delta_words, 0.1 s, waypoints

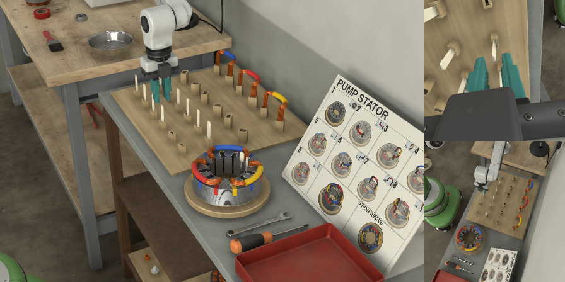R -151 886 1583, 0 100 0, -90 0 -44, 21. Base. Camera 1007, -1 55 84, 100 1 0

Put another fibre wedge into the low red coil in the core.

R left 1 away 2 tipaway 0 B500500500
